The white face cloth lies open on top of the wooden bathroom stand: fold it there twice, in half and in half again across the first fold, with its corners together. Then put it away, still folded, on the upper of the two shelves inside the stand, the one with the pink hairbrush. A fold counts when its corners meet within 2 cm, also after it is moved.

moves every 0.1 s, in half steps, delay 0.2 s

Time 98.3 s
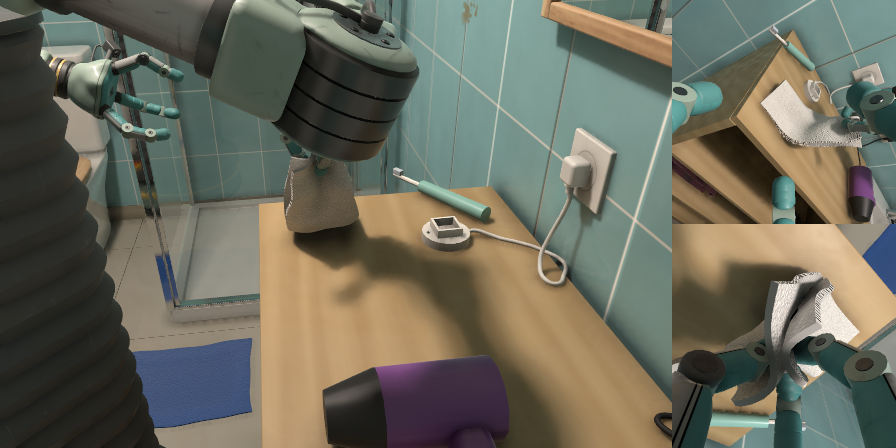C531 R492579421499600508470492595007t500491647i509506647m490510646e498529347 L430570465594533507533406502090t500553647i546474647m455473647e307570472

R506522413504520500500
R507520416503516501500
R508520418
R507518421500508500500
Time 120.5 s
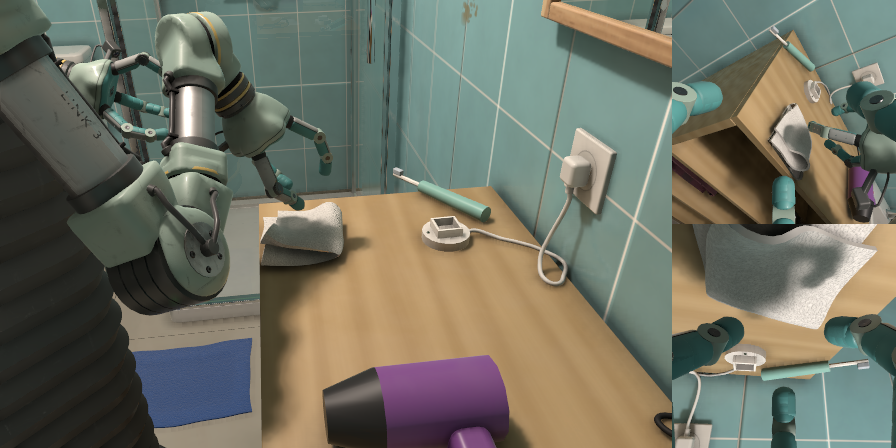C531 R486587428546587514502483599060t500462647i533519646m467519646e462571360 L429571465594533507533405502090t500553647i546474647m455473647e307570472

R522500510449402524500e638376501
R516500511453402531500e600398514
R509502511459402537500
R504502514465400541500
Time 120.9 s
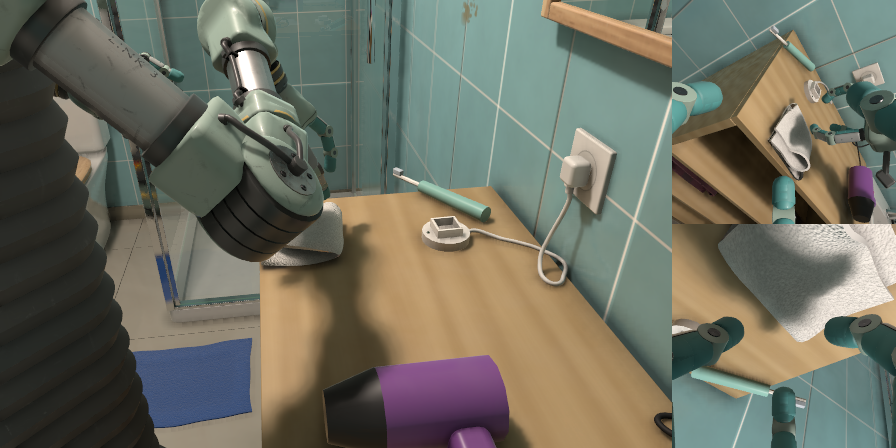C531 R490588431530595508452508587060t500462647i533519646m467519646e484553360 L430571465594533507533406502090t500553647i546474647m455473647e307570472

R500506515474398546500e512488532
R499508518481396547500e501500539
R497510519491396550500e501498537
R496510517499398548500e501496537
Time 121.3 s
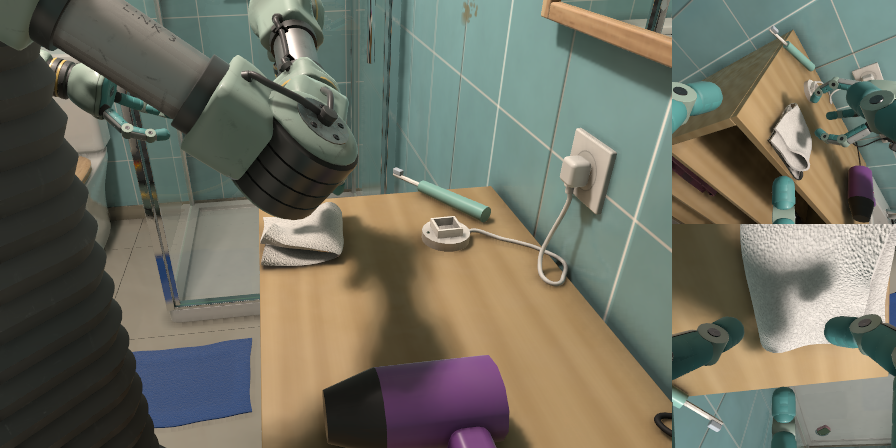C531 R490589433505600501413503549060t500462647i533519646m467519646e488548364 L430571465594533507533406502090t500553647i546474647m455473647e307570472

R497508514506410545500
R496508511510424537500
R496516506509450525500
R494524502506472513500
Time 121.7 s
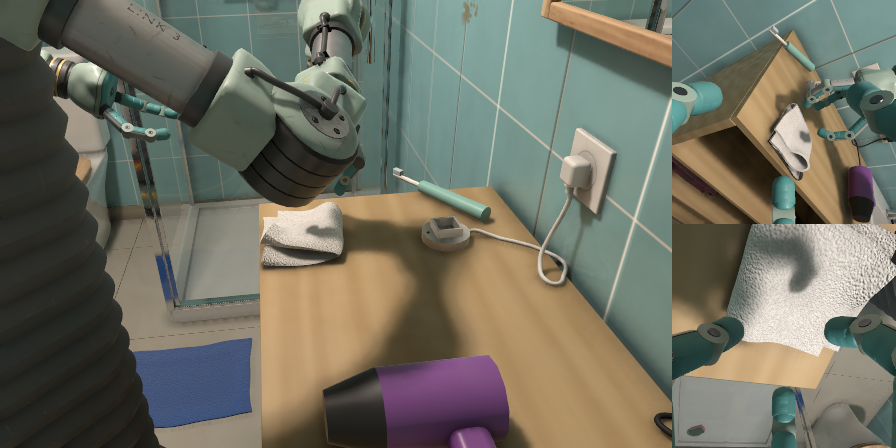C531 R489591435478597497403478497060t500462647i533519646m467519646e488548369 L430571465594533507533406502090t500553647i546474647m455473647e307569472

R491530500
R487532495
R484530494
R482526493
